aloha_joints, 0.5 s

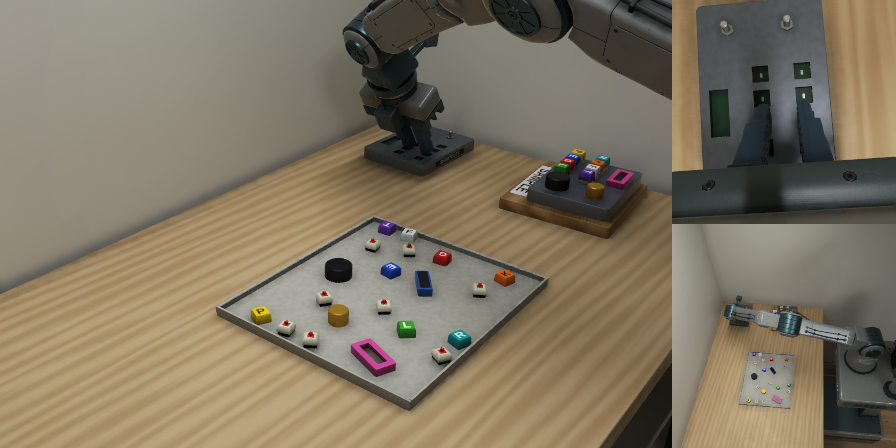R joints -7 67 -38 62 4 53 80, 710 -242 851, -2 -53 -85, -100 2 1, 21. Torso joints 501. Base. Camera 81 780 1318, 54 -71 -45, -79 -62 2
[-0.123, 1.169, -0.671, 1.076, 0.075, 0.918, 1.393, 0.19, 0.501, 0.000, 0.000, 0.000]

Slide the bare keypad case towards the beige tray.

[-0.159, 1.153, -0.676, 1.120, 0.073, 0.906, 1.411, 0.00, 0.501, 0.000, 0.000, -0.001]
